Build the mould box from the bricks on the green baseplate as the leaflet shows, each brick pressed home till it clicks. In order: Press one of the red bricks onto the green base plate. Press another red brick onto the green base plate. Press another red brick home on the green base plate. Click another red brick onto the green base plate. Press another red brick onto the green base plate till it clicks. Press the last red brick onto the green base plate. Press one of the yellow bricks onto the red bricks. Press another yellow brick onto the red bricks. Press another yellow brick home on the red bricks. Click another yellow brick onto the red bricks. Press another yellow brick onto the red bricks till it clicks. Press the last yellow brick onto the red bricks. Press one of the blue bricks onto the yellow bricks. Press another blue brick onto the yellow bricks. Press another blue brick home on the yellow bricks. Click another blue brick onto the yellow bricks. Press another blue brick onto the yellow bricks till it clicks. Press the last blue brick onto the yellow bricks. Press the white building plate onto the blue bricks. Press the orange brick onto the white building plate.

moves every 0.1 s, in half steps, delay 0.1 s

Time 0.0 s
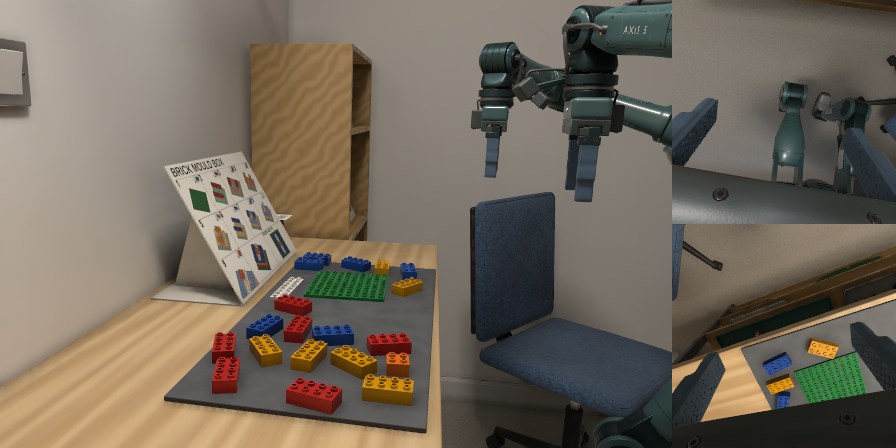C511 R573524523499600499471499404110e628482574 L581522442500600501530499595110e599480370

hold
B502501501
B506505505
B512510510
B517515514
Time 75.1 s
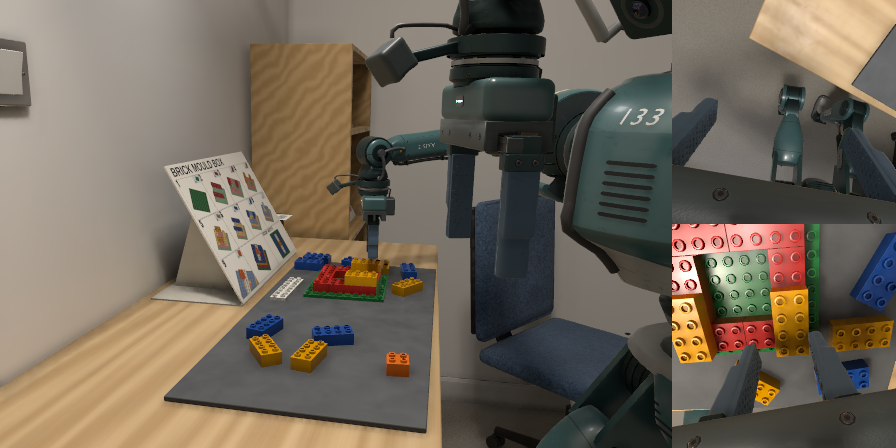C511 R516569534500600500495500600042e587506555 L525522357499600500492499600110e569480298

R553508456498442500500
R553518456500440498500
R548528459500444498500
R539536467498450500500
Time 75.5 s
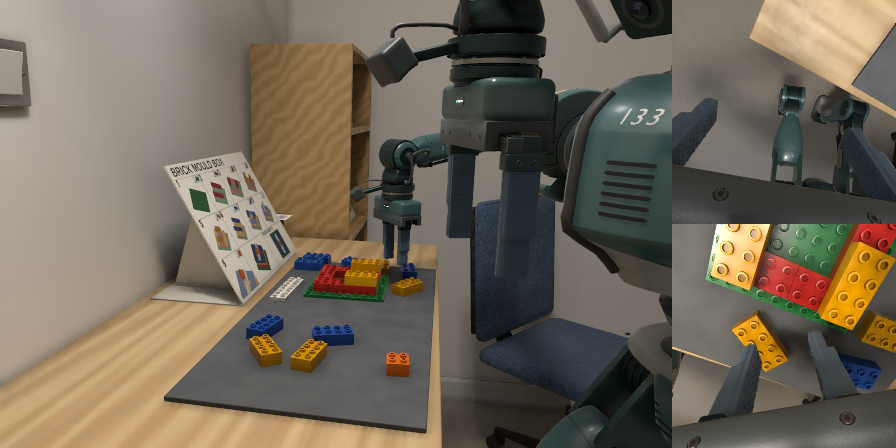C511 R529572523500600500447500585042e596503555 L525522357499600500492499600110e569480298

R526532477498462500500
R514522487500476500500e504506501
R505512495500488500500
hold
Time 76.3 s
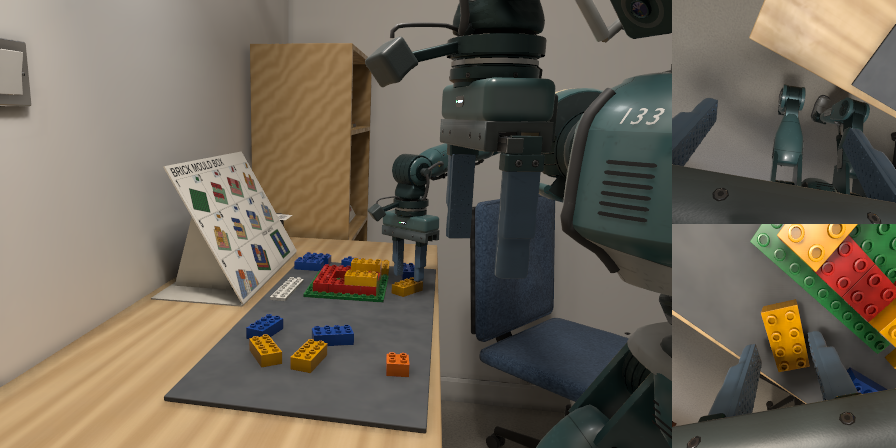C511 R533577520500600500430500572042e597504555 L525522357499600500492499600110e569480298

R499514504
R501518504
R500520502
R500518500
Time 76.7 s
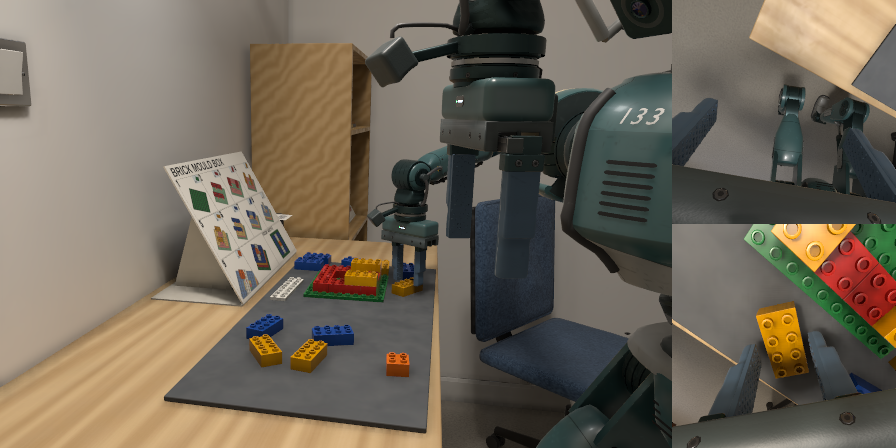C511 R533581521500600500431500572042e596504555 L525522357499600500492499600110e569480298

R500512500500500500460
R500504500500500500460
R500500500500500500461
R500500500
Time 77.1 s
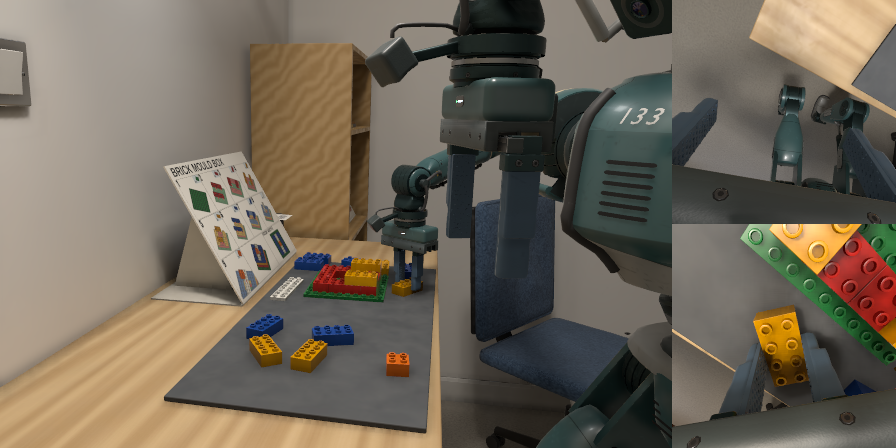C511 R533583520500600500431500572031e595504555 L525522357499600500492499600110e569480298

hold
R500488500
R498472500500504500500
R489448506500520500500
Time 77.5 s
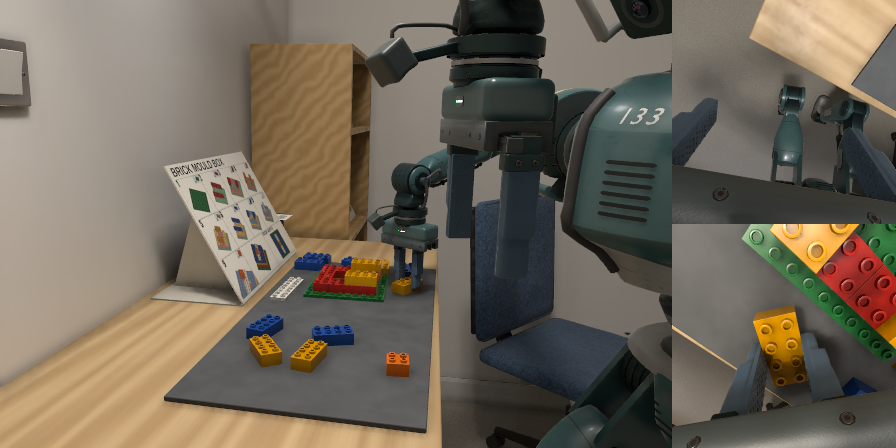C511 R533580521500600500431500573030e596503555 L525522357499600500492499600110e569480298

R476428512500538500500
R452430525500550500500
R426448539500556500500
R409472548502560500500
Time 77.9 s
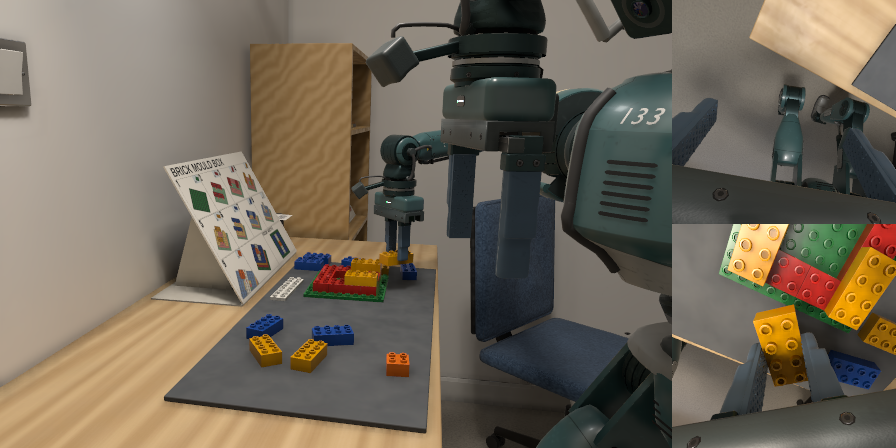C511 R525567525500600499456500590030e595504555 L526522357499600500492499600110e569480298

R401494552502560500500
R407510549502556502500
R417520545502550502500
R437520533502538502500
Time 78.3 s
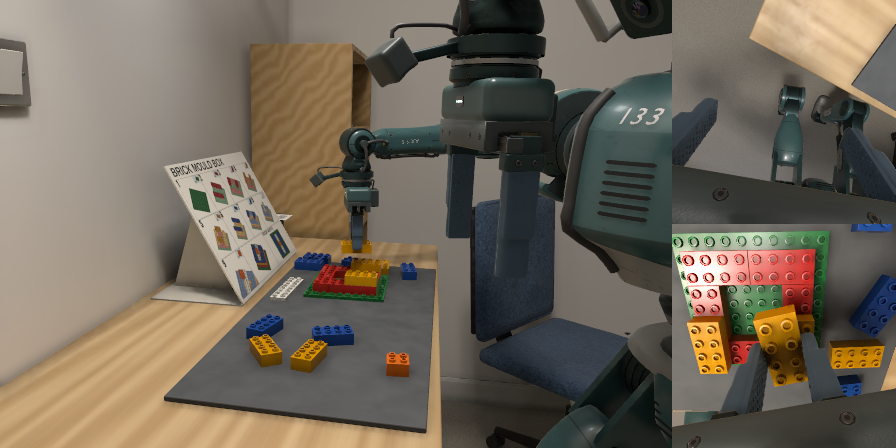C511 R505566535500600499499501600030e579507554 L525522357499600500492499600110e569480298

R461518521502524502500
R482510511502512502500
hold
hold
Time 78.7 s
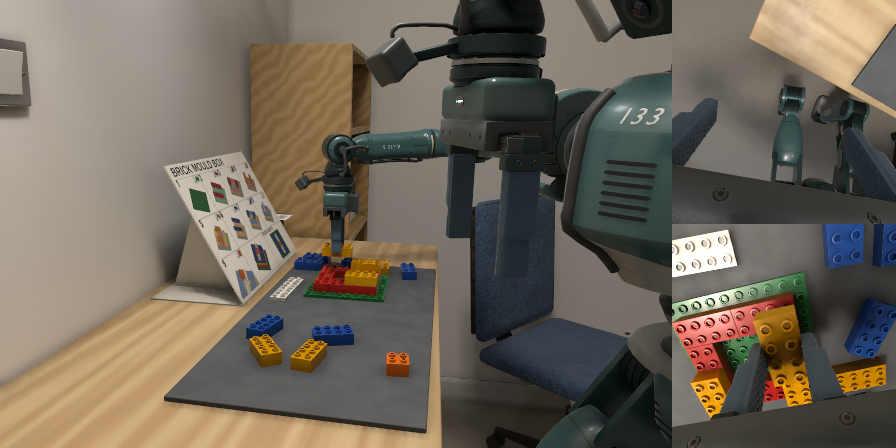C511 R497568539500600500516500599030e571510552 L525522357499600500492499600110e569480298

R498508500500500500500
R496514501
R498520500
R500522500
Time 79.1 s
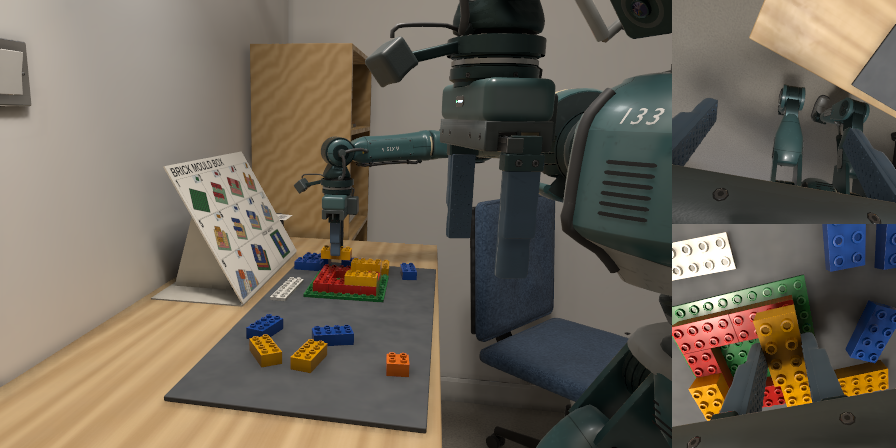C511 R496570540500600500516500599030e570510552 L525522357499600500492499600110e569480298

R502520500
R502516500
R502512500
R502512500
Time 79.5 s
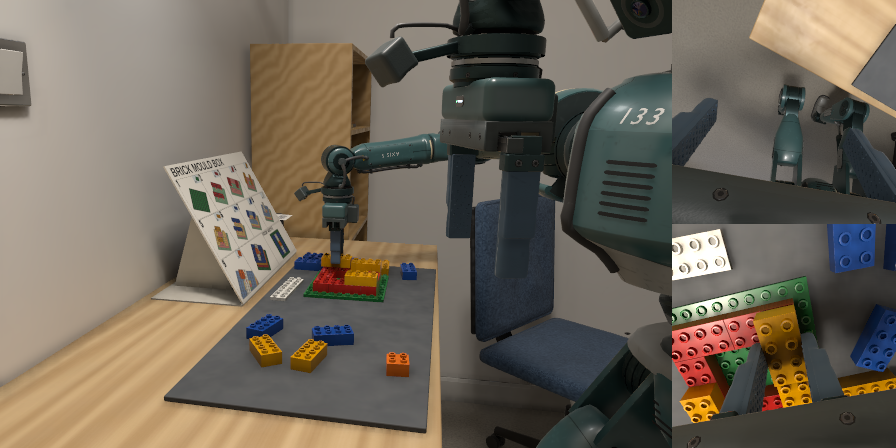C511 R497575540500600500516500599030e570511552 L525522357499600500492499600110e569480298

R500514500
R500522500
R500526500
R500532500
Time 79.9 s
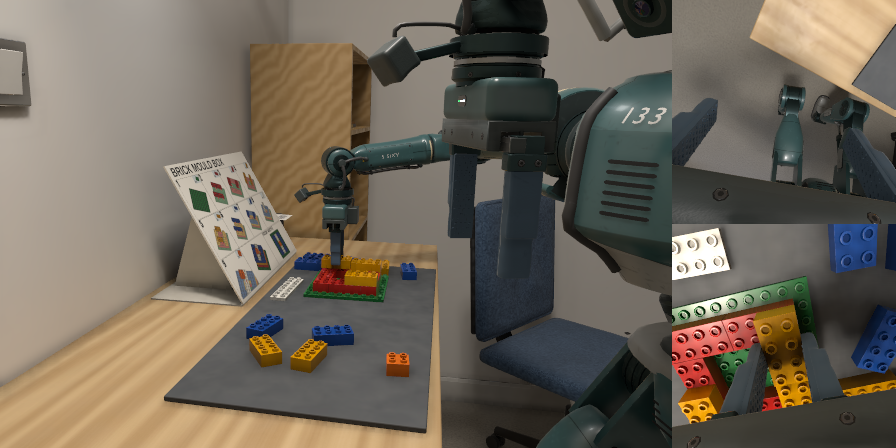C511 R497575540500600500516500599030e570511552 L526522357499600501492499600110e569480298

R500536500
R500530500
R500518500
R500506500
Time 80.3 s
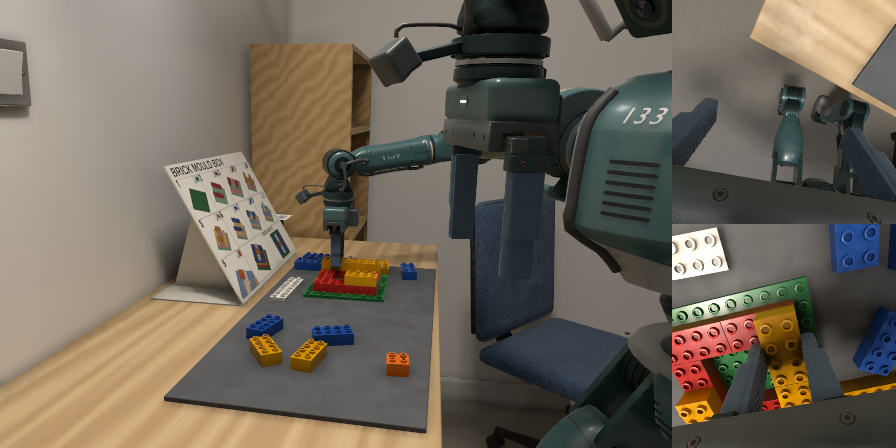C511 R497576540499600500516500599030e570511552 L526522357499600501492499600110e569480298

R500504500
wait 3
R500500500500500500500
hold
hold
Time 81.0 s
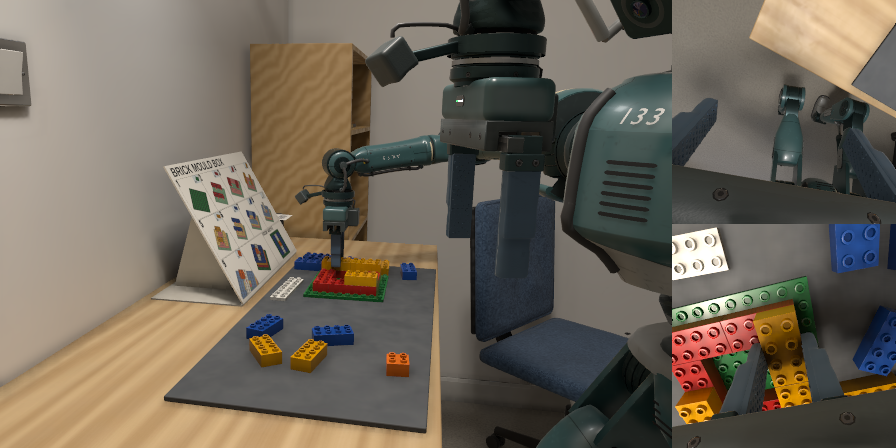C511 R497576540499600500516500599030e571511552 L525522357499600500492499600110e569480298

hold
R500500500500500500512
hold
hold
hold
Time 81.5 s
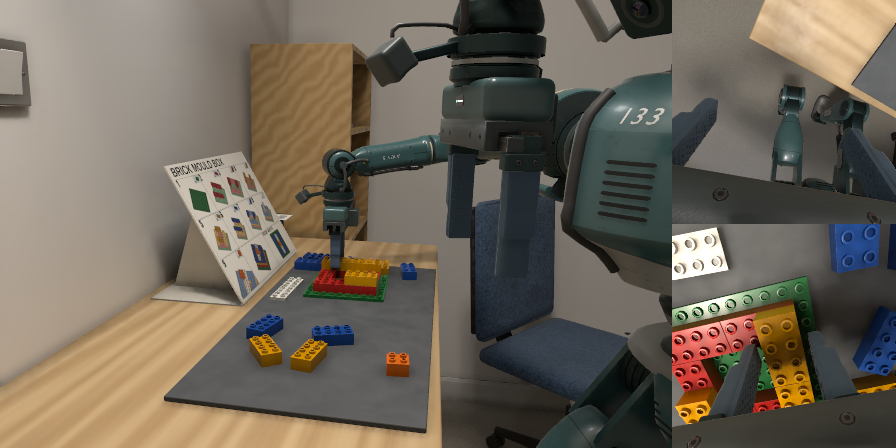C511 R497576540499600500516500599042e571511552 L525522357499600500492499600110e569480298

R500496500
R500484500
R497468492500502498500
R491458473500508498500
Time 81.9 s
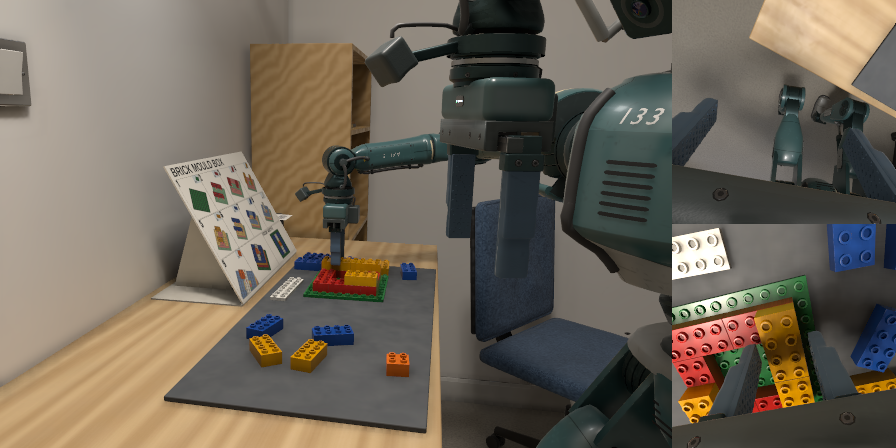C511 R497574539500600500516500599042e571511552 L525522357499600500492499600110e569480298

R485462448500516500500
R478480423500524500500
R473498405500528500500
R472508399500528500500
